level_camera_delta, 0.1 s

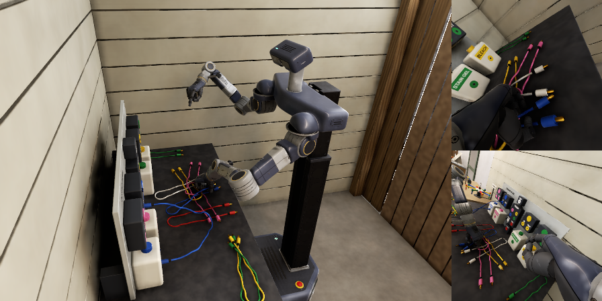R -153 682 1660, -4 94 -34, -60 -30 -74, 0, tips 33 78 94, 29 110 121, 6 41 64, -10 38 59, -22 37 54. L -81 1014 1308, 0 100 0, 74 0 -67, 8, tips 17 -31 106, 18 -64 107, 6 -43 75, -10 -40 66, -21 -39 59. Base. Camera 1014, 1 51 86, 100 -2 0

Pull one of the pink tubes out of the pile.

R500500500500500500500t500500501i500500500m500500500r500500500l500500500 L500500500500500500494t501496500i500504500m500500500r500499501l500500500 B500500500
